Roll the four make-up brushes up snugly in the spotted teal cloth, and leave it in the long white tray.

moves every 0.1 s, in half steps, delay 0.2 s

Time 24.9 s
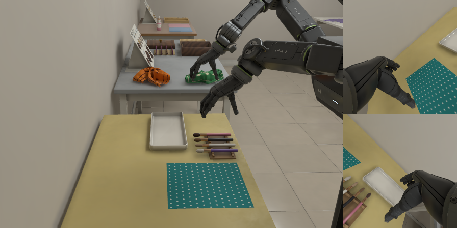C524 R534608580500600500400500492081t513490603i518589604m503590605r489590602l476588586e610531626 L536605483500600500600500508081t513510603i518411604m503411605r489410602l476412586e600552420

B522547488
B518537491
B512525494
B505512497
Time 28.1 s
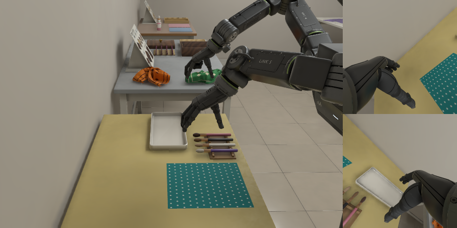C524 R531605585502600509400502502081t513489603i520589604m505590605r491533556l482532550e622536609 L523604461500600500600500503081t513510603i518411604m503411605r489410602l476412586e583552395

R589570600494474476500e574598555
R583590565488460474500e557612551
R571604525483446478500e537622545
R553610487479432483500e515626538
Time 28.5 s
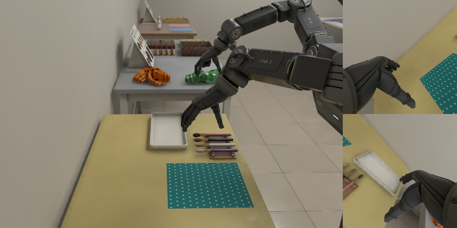C524 R543610604510599510401510497081t513489603i520589604m505590605r491533556l482532550e633545616 L523604461500600500600500503081t513510603i518411604m503411605r489410602l476412586e583552395

R535608451477420486500e489630531
R516598423477410494500e465624523
R503584402478402500500e445606514
R492566393480398506500e429586505
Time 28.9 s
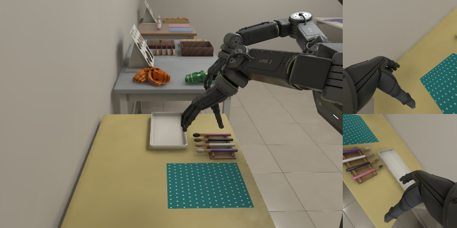C524 R553627606518598504408518465081t513489603i520589604m505590605r491533556l482532550e638564622 L523604461500600500600500503081t513510603i518411604m503411605r489410602l476412586e583552395

R489550391483398511500e422568498
R485534396485402514500e419554493
R486520404486408516500e422542491
R485510419489418517500e425516487 Le500498500
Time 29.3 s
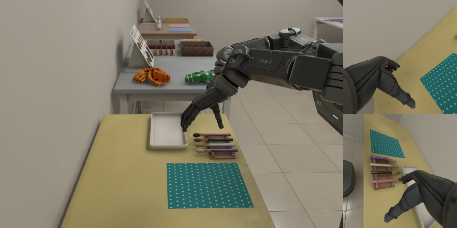C524 R552639589514599502444510418081t513489603i520589604m505590605r491533556l482532550e626581624 L523604461500600500600500503081t513510603i518411604m503411605r489410602l476412586e583552395

R488504434492428517500e435504488
R488498448495440515500e442494488
R491494461497450514500e450488489
R495494474498466508500
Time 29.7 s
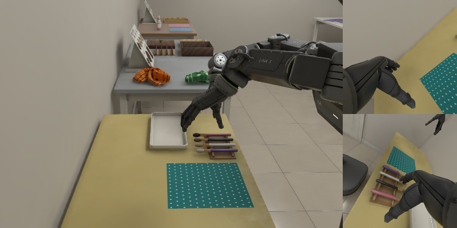C524 R549642577507600501479502402081t513489603i520589604m505590605r491533556l482532550e618583622 L523605461500600500600500503081t513510603i518411604m503411605r489410602l476412586e583552395

R499496484499480506500
R502496492499490503500
R502498496
hold
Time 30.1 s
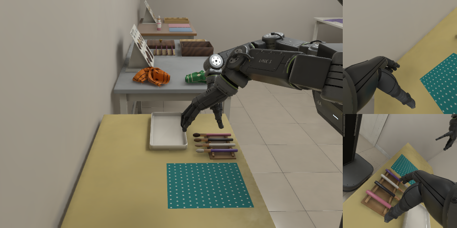C524 R548641572501600500501500400081t513489603i520589604m505590605r491533556l482532550e612582621 L523604461500600500600500503081t513510603i518411604m503411605r489410602l476412586e583552395

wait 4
R503496498
hold
hold
hold
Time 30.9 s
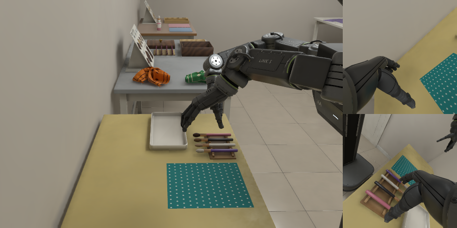C524 R548641572500600500503500400081t513489603i520589604m505590605r491533556l482532550e612582621 L523604461500600500600500503081t513510603i518411604m503411605r489410602l476412586e583552395

hold
R503520498t500505501i500492501m500495500
R503544498t500510501i500487501m500489500
R503572498t500511501i500486501m500488500
R502586499t500513500i500489500m500488500
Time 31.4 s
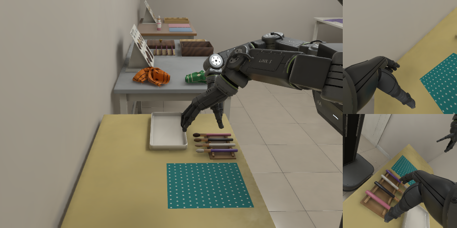C524 R548642572500600500503500400081t513492604i520584605m505587605r491533556l482532550e611582621 L523604461500600500600500503081t513510603i518411604m503411605r489410602l476412586e583552395

R502584499t500512500i500489500m500488500
R502574499t500511500i500496500m500489500
R503548498t500506500i500496500m500495500
Rt499500500i501500500m500499500
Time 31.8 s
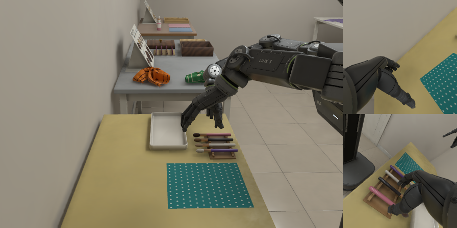C524 R548655572500600500503500400050t513507605i520568606m505571605r491533556l482532550e608585619 L523604461500600500600500503081t513510603i518411604m503411605r489410602l476412586e583552395

R502508499t500509499i500494499m500496499r500501499l500500499
Rt500501500i500498500m500498500l500501500
R502500499t501507499i499496499m500496499
Rt500498500i500501500m500501500
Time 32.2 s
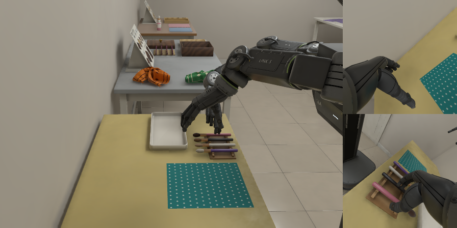C524 R548659572500600500503500400043t512512604i520566605m505567605r491533556l482532550e608586619 L523604461500600500600500503081t513510603i518411604m503411605r489410602l476412586e583552395

R502502499t500501500i500498500m500498500
R501512497t500503501i500496501m500496501r500500501l500499500
R501526497i500496500
R501534497t500504500i500495500m500495500
R502534499t500505500i500494500m500495500e484504494
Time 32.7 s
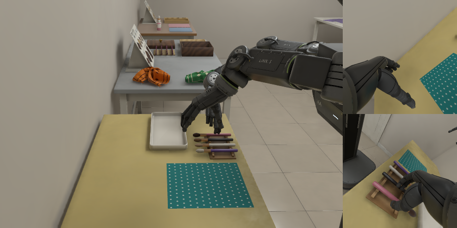C524 R548661572500600500503500400033t513517605i520562606m505562605r492534555l482533550e607587619 L523604461500600500600500503081t513510603i518411604m503411605r489410602l476412586e583552395

R502524499t500505500m500495500
Rt500505500i500495500m500495500
Rt500505500i500494500m500495500
Rt500505500i500494500m500495500
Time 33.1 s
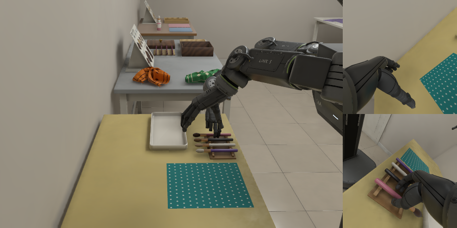C524 R548665572500600500503500400023t513522605i520556606m505557605r492534556l482532550e605588618 L523605461500600500600500503081t513510603i518411604m503411605r489410602l476412586e583552395

Rt500505500i500494500m500495500
Rt500505500i500494500m500494500
Rt500501500i500499500m500494500
Rt500503499i500497499m500499499
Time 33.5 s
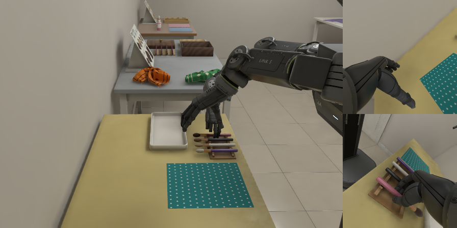C524 R548666572500600500503500400011t513527605i520550606m505550606r492534556l482532550e605587618 L523604461500600500600500503081t513510603i518411604m503411605r489410602l476412586e583552395

Rt500509497i499495498m500498498r500500499l500501499
Rt500510497r500500497l501500498
Rm500497499
Rt501508498l501500498
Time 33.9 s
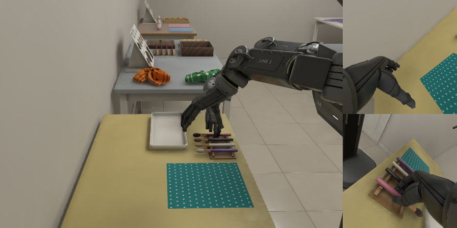C524 R548666572500600500503500400009t513528605i520548606m505549605r492534555l482533550e605587618 L523604461500600500600500503081t513510603i518411604m503411605r489410602l476412586e583552395

R502494496r500500498l500500498
R502468489
R503442479500502500500
R501434461500510500500r500501498l500501499
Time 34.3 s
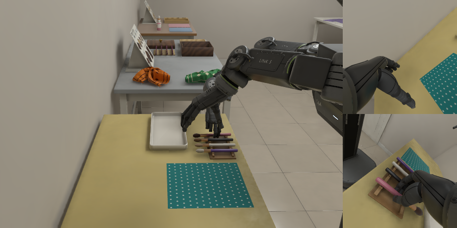C524 R548665571500600500503500400009t513528605i520548606m505549606r492534552l482533547e605587618 L523604461500600500600500503081t513510603i518411604m503411605r489410602l476412586e583552395

R501446447500520500500
R502468437500532500500
R502484434500544500500
R504494426500550500500
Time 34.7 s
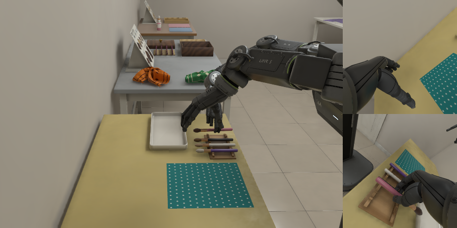C524 R548657566500600500497500400009t513528605i520548606m505549606r492535550l482534546e607585619 L523604461500600500600500503081t513510603i518411604m503411605r489410602l476412586e583552395

R505496416500554500500
R505498404498554501500
R503496398498554501500
R505496397497554502500
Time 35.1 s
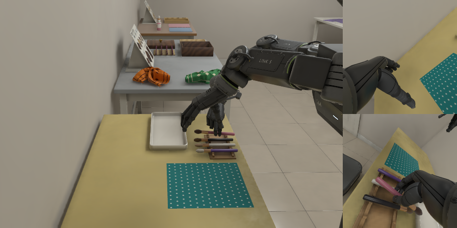C524 R548656555501600502471502404009t513528605i520548606m505549606r492535550l482534546e607585619 L523604461500600500600500503081t513510603i518411604m503411605r489410602l476412586e583552395

R506498396498554501500
R506498396498554501500
R505498394497556502500e428526456
R504496395498556504500e423534447
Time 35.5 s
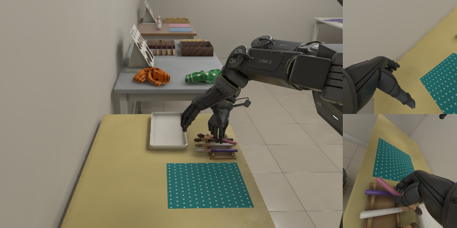C524 R548656537501600502443502418009t513528605i520548606m505549606r492535550l482534546e598587615 L523604461500600500600500503081t513510603i518411604m503411605r489410602l476412586e583552395

R502496396498556504500e421546437
R502496396498556504500t502508498r500500499l500500499e417552423
R502496396497556502500
R502496396498556501500
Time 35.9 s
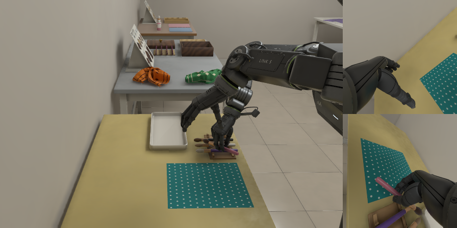C524 R549656522501600501422501438009t513528605i520548606m505549606r492535550l482534546e586592606 L523604461500600500600500503081t513510603i518411604m503411605r489410602l476412586e583552395

R503498398498556501500e415544384
R503498398499556503500e413526370
R507498400499554503500e403468351
R506498417501554502500e404412345
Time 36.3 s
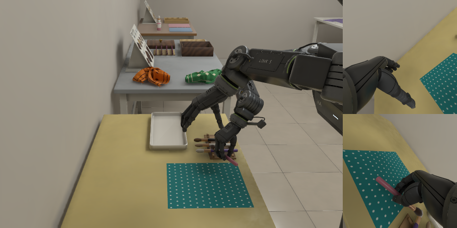C524 R548656508501600500408501460008t513528605i520548606m505549606r492535549l482534545e577599595 L523604461500600500600500503081t513510603i518411604m503411605r489410602l476412586e583552395

R504502440501552502500e419376345
R501524447501542502500e442398356
R498546446501530502500e466450370
R499564455e483500404
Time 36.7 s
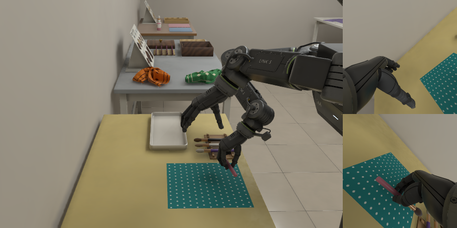C524 R549657494500600500401500490009t513528605i520548606m505549606r492535549l482534545e560586567 L523604460500600500600500503081t513510603i518411604m503411605r489410602l476412586e583552395

R500568471
R503552486
hold
hold
